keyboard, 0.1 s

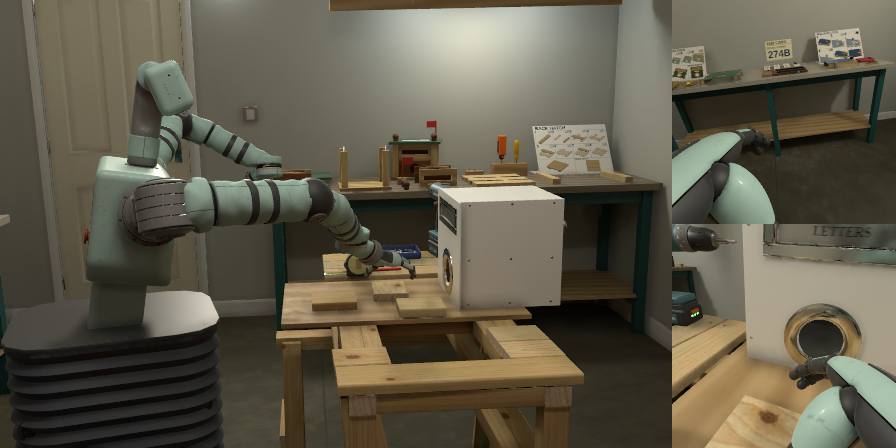R 128 490 1733, 1 77 64, 100 0 -1, 81, tips 13 -19 98, 18 98 99, 3 98 100. L -331 357 2066, -19 79 59, 95 0 31, 81, tips 13 31 89, 17 -110 90, 3 -111 91. Base. Camera 1337, -1 20 98, 100 3 0

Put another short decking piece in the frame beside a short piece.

R> f9
